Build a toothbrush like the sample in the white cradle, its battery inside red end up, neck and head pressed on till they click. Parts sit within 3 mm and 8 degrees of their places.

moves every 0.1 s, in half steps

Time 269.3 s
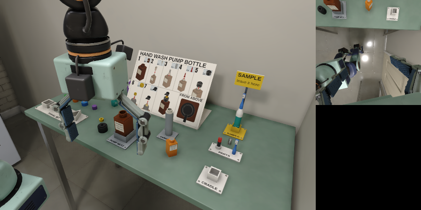C531 R474570326501600500597499475138e389491301

hold
Re502502493
Re505508481
hold
hold
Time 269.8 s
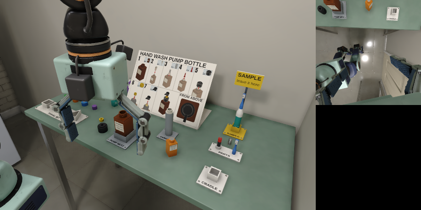C531 R474570326501600500597499475138e390492299

hold
hold
B506500494
B518500483
B533499469
B545498458
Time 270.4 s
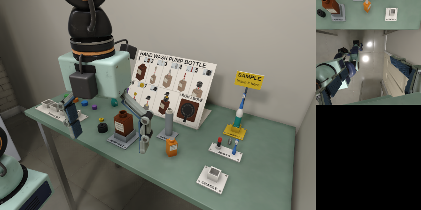C531 R475570329501600500596499470138e391492306

B554498450
B559497444
B558497445
B554497448
B545498457
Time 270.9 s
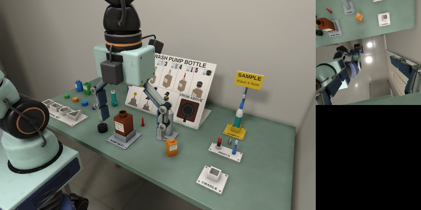C531 R485570341501600500588499452138e398492335

B533499468
B519500481
hold
hold
hold
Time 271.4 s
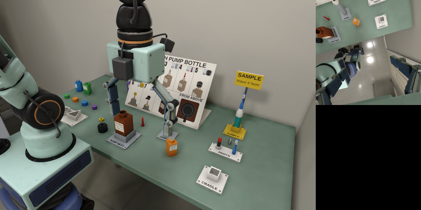C531 R489570344500600500584499446138e401492344

hold
hold
hold
R492504519500500500460
R484510544500498500460
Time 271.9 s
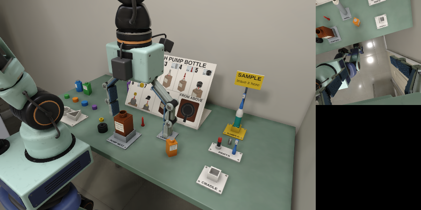C531 R488570345501600500585499447137e400493343

R475514570500496500460
R469518588500496500460
R463520597500496500460
R463520600501496502460
R464522602501496502464
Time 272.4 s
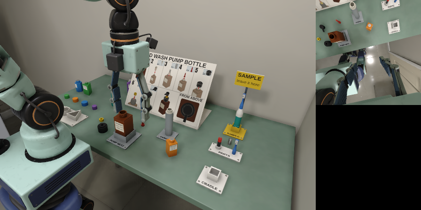C531 R480575369501600499586499450073e396493343

R464522602501494502500
R463520603
R465520599503496500500
R464522602503496500500
R463520603501494502500
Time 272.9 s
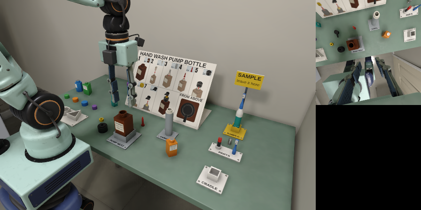C531 R470581396501600499588498453052e400491347

R464520602
R466522600504496502500
R464522602504496502500e539488538
R464520602503494500500e547490539
R466520603e545490551
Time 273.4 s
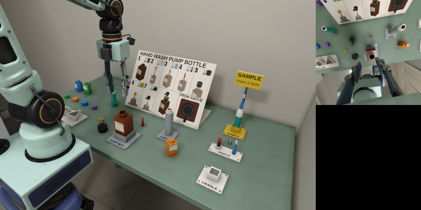C531 R460586424501600499591499458052e410488358

R466520600503496500500e536492563
R464520602501496502500e525496575
R466520603503496500500
R467520605503494500500
R466520603
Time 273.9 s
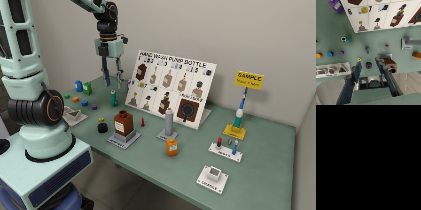C531 R450592452500600499592499461052e416487380

R467522602503496500500
R464524602503494500500
R466528595
R472532585503496500500
R483534558
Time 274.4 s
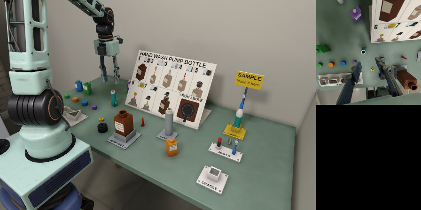C531 R441599478500600499594500465052e416492403

R493532529
R499520511
hold
hold
R500498497500500500500
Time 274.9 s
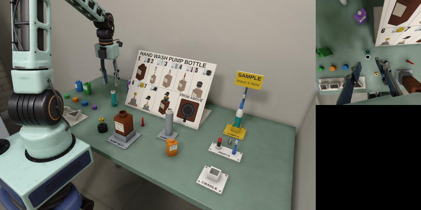C531 R440604482500600500594500465052e416494408

hold
R500502500
R501516504500502500500
R502534509500504500488
R502550509502506499500e494512528
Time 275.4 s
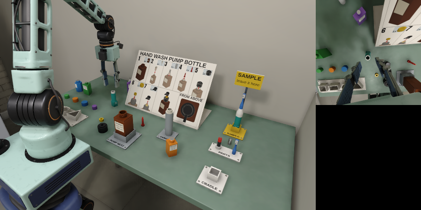C531 R440607482500600500593500464051e416495410

R502556506e494514531
R501554504503502500500
R501548502
R502536499
R499526498
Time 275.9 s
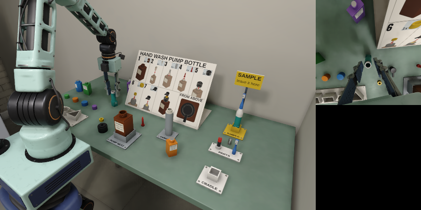C531 R440621483500600501592500462040e416498417

hold
R500504500
hold
R500500500500500500460
hold
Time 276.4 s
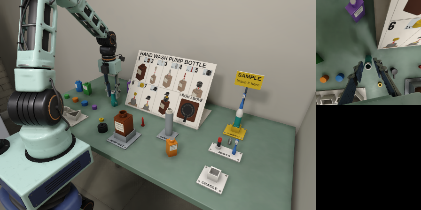C531 R440622483500600501592501462034e416499418

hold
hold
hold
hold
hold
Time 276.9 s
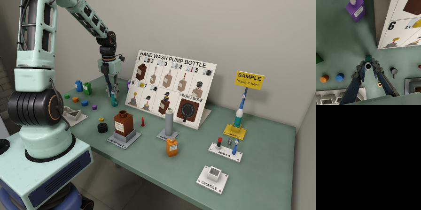C531 R440622483500600501593500462022e416499418

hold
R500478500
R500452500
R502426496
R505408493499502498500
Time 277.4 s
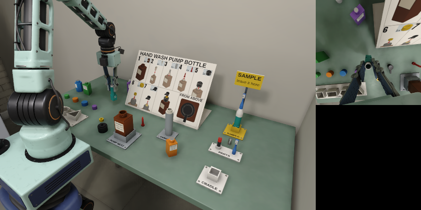C531 R441610483500600502592500462023e416496412

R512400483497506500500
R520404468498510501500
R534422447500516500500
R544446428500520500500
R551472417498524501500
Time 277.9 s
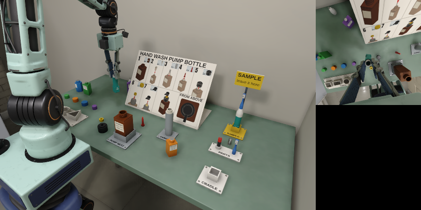C531 R449589469500600502586501450022e416489394

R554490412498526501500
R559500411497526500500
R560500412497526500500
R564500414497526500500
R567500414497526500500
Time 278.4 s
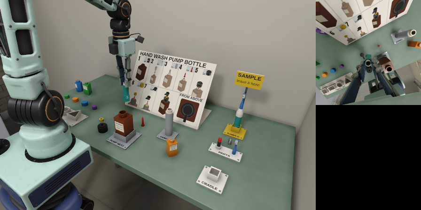C531 R466589445500600501571501430022e417487379

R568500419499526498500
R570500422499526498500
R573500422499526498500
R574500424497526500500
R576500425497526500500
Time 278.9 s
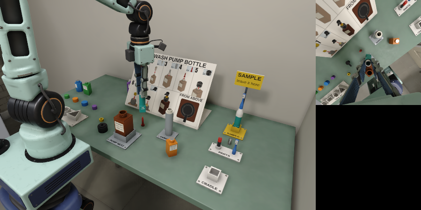C531 R485589423500600500551500414022e419487375

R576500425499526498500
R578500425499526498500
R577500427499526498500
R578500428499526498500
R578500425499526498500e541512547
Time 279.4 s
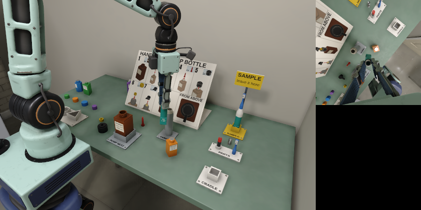C531 R507589402500600500528500404022e425488383

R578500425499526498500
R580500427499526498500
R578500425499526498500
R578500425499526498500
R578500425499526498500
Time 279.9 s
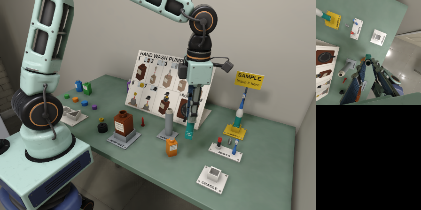C531 R528589382499600500504500400022e443495394

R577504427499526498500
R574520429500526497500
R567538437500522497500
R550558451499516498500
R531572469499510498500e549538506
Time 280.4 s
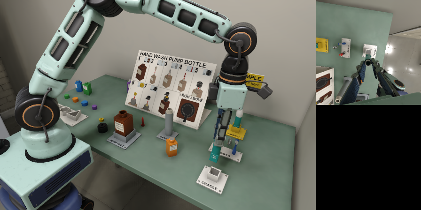C531 R545599365499600500484500401022e465506395

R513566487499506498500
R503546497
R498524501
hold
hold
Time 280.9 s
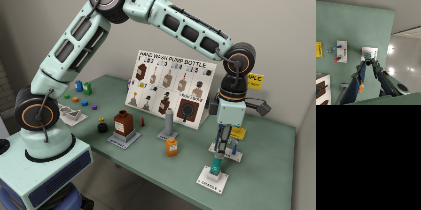C531 R546608364500600500482500402022e469510396

hold
R500504503499498496500
R498512507498496494500
R497520505497496497500
R500526503499498498500
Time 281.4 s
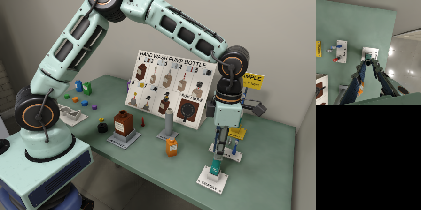C531 R546611365502600498485499401022e468510397

R502532499
R500532500
R500520500
hold
hold
hold
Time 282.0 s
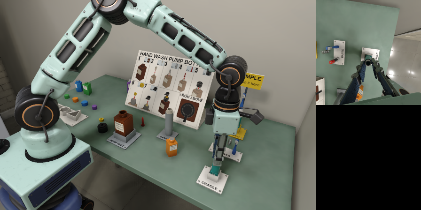C531 R546616365503600499485499401022e470511397

hold
R500500500500500500518
hold
hold
hold
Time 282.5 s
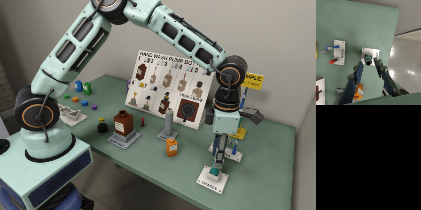C531 R546616365503600499485499401040e470511397

hold
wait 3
R500480500
R501458502500498500497
R502450509500494500500
R504458515500488500500
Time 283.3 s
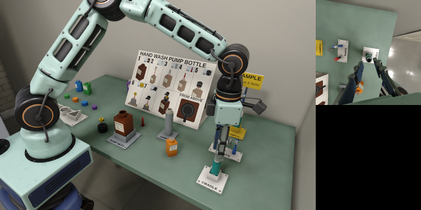C531 R546608367503600499488499401037e467509397

R509472524500476500500
R513488531500468503500
R516496536500466503500
R516502536501464502500
R513504538501462502500
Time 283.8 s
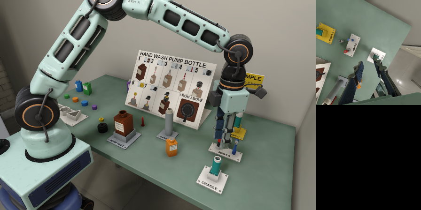C531 R550605375502600499519499402037e467509397

R515506537500464500500
R516506539500464500500
R516504539500462500500
R515504537500462500500
R515504537501464502500e510512510
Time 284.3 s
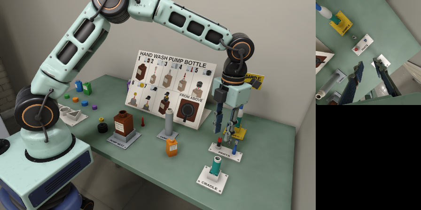C531 R554606386501600499552499414037e469511398

R515504537501464502500
R516504539500462500500
R515506537500464500500
R513508538501464502500
R514516535501466502500
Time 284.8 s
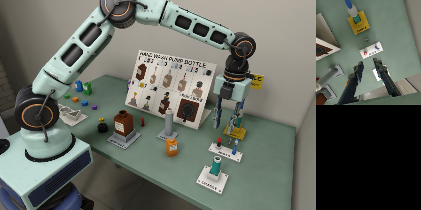C531 R558608396500600500578500437037e473515400

R511526530500470500500
R508534519500480500500
R505534512500490500500
R503522503
hold
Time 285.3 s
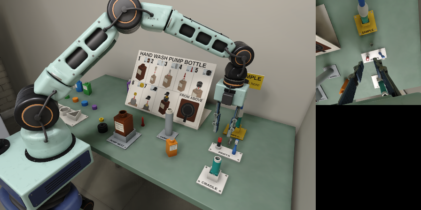C531 R560615400500600499585500448037e476519401

hold
hold
R500514503502500499500
R498528504502500499492
R498536504
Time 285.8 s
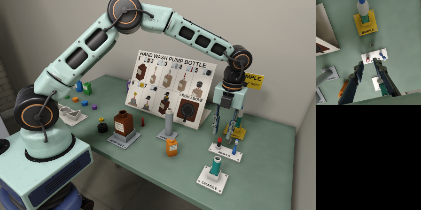C531 R559619400500600500585500448032e477520401

R497534503
R498528501
R500520500
R500512500
hold
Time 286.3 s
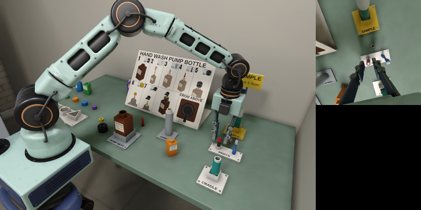C531 R559625401500600500585500448029e478522402

hold
R500500500500500500471
hold
hold
hold
hold
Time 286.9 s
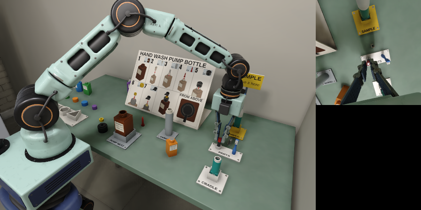C531 R559625401500600500585500448013e478522402

hold
hold
hold
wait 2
R500478500
R499456498
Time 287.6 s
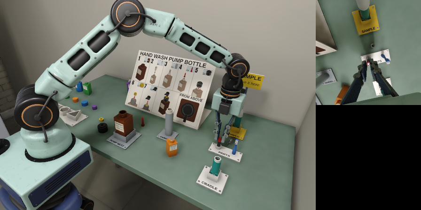C531 R559623401500600500585500448013e478521402

R498430494
R497416487
R490410469e475468485
R482420450
R474440431
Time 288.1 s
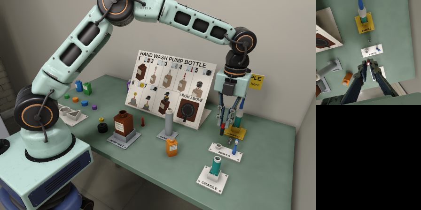C531 R557602394501600500585500448013e471513398

R469458414500500503500
R465474407
R466486409
R471500420
R477512434498500501500
